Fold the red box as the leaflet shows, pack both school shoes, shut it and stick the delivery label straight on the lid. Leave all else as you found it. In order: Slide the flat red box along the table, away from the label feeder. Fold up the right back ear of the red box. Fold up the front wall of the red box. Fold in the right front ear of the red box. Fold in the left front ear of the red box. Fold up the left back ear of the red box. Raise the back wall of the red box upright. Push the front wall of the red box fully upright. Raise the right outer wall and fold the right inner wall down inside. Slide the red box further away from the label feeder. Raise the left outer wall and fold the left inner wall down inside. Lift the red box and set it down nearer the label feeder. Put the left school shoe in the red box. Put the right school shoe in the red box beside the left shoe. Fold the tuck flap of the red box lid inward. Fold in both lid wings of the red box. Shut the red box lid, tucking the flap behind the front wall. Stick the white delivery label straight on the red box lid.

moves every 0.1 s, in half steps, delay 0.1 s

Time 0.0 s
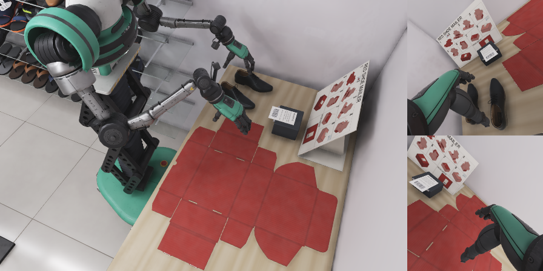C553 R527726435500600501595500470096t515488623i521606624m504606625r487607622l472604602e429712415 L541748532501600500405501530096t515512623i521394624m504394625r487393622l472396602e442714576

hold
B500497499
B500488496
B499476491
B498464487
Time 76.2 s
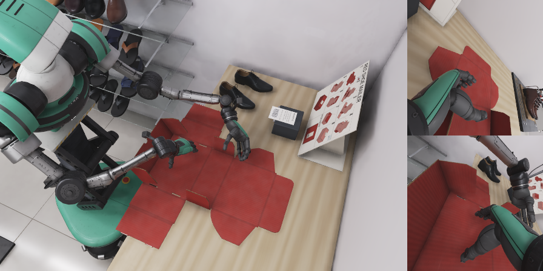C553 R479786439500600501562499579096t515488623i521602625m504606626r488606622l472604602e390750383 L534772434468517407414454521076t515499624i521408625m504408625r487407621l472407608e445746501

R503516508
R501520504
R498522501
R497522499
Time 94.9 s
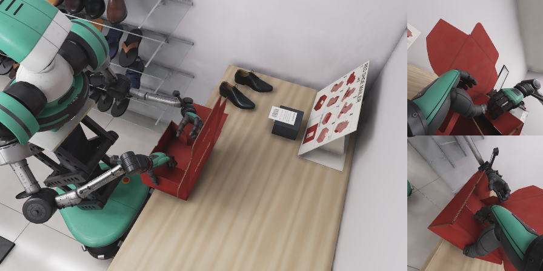C553 R463776413528595488540500592077t515501624i521593626m504593625r487593621l473594607e368755369 L484766452463504407422552534055t520486625i521417625m504416625r487415621l475412609e405770524

R506526492500510500500i500501500
R505534490500510500500t500506500i500501500m500495500r500494500l500496501
R505530490t500506500m500495500r500495500l500494501
R501526489t500505500m499500500r500495500l500494500
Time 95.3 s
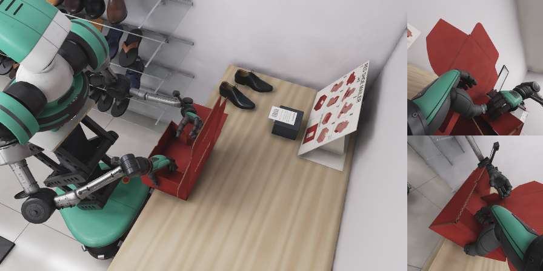C553 R464780411528595487544500590070t515506624i521593626m504589625r487587621l473590609e366756369 L484766452463504407422552534055t520486625i521417625m504416625r487415621l475412609e405770524

R499520490t500505500m500501500r500495500l500495500
R499514490t500507500i500496500m500498500r500501500l500502500
R499512490t500505500m501496500
R499510490t500504500i500496500m500494500r501500500l500501500
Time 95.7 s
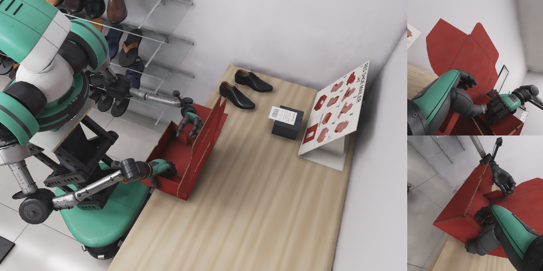C553 R463783409528595487545499589063t515513624i521593625m504588625r487583621l473585609e364757369 L484766452463504407422552534055t520486625i521417625m504416625r487415621l475412609e405770524

R499506490t500503500i500495500m500493499r500499500l500497500
R499504492t500503500m500493499
R499502492t500503500i500496500m500493499r500499500l500498500
R497502492t500505500i500497500m500496500l500498500
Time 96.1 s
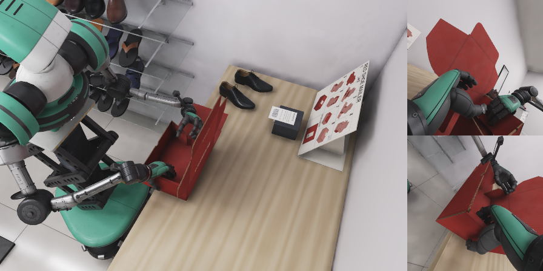C553 R463785408528595487545500589054t515517624i521588625m504584625r487583621l472584609e363756368 L484767452463504407422552534055t520486625i521417625m504416625r487415621l475412609e405770524

R497500492i500497500m500496500l500497500
R499500492t500504499i500497500m500495500r500499500
Rt500503499i500496500l500497500
Rt500503500m500494500
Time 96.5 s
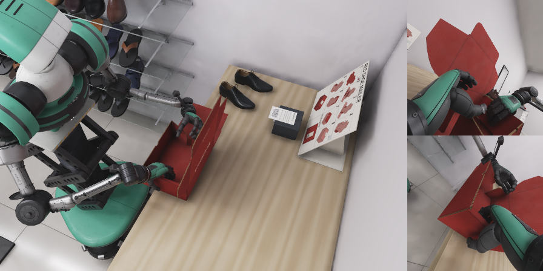C553 R462785406528595486545500589047t515522624i521585625m504582625r488582621l472581609e362756367 L484767452463504407422552534055t520486625i521417625m504416625r487415621l475412609e405770524

R501500497t500502500i500497500r500499500l500498500
Rt500502500i500497500m500495500l500498500
R502500499t500502500i500497500m500494499l500498500 L502500499500500500500
Rt500502500i500497500r500499500l500498500
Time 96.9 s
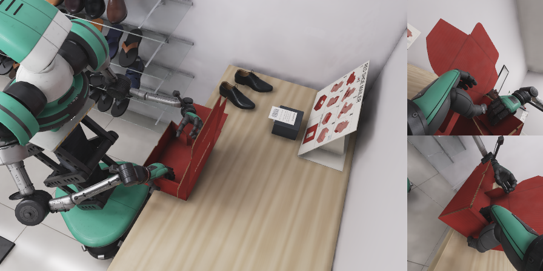C553 R462785406528595486545500589041t515525624i521582625m504580626r488581621l472578609e362756367 L484766452463504407422552534055t520486625i521417625m504416625r487415621l475412609e405770524

Rt500503500i500497500m500495499l500498500
Rm500495500l500497500
Rt500504500i500497500r500499500
Rt500506499i500496500m500494499l500498500
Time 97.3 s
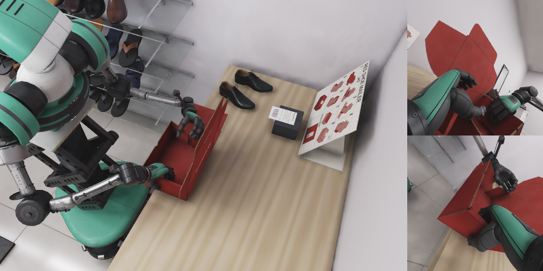C553 R462785406528595486545500589036t515527624i521579625m504577625r488581621l472576609e362756367 L485766452462505407422553534058t517489625i521417625m504416625r487415621l474412609e405770525

Rt501507498i500495499r500499500l500498500
Rt501509498i500495499m500493499r500499500l500497500 L500510500499500503500
R500502500t501510498 L497516499496500506500
R497502499t501511498i500497500r500498500 L497522499494500506500
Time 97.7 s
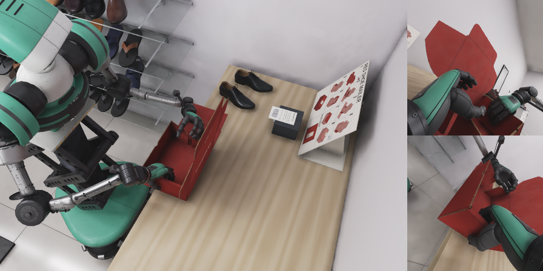C553 R462785406528595486545500589030t516529623i521574625m504573625r488580621l472573609e362756367 L484766452462504407422553534057t517488625i521417625m504416625r487415621l474412609e405770524

Rt501512497i500495500m500494499l500498500 L497522499
R499500498t501512496i500495499m500493498r500498500l500498500
R502500499t502512496i500494499m500493498r500498500l500497500
R502500499t502513496i500495499m501493498r500498500
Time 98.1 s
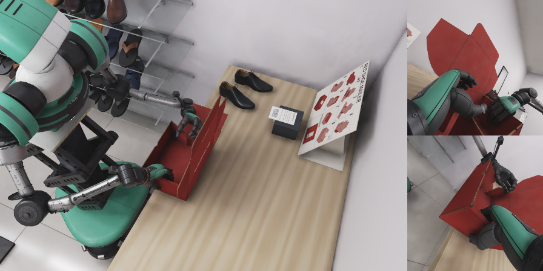C553 R461785405528595486545500589021t515533623i521570625m504569625r488578621l472570609e361756367 L484766451462502407422552533054t521485625i521417625m504416625r487415621l475412609e405770524

Rt502513496i500496499r500498500
R500498500t502514496i500496500r500498500l500499500
R500498500t502515495i500496499m500495499r500497500l500498500
Rt502515494i500495499m500494498
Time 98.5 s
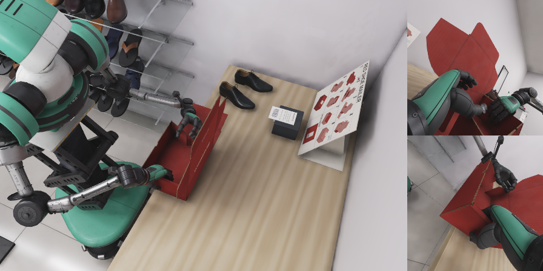C553 R461785404528595486545500589014t516537622i521566624m505566624r488575621l472568609e361756366 L484767451462503407422552534054t521485625i521417625m504416625r487415621l475412609e405770524

R503500501t502515494i500495498m500493498r500497500l500497500
R503500501t502516494i500495499r500497500
Rt502516494r500497499
Rt502517493i500496499m500494498r500497499l500499500
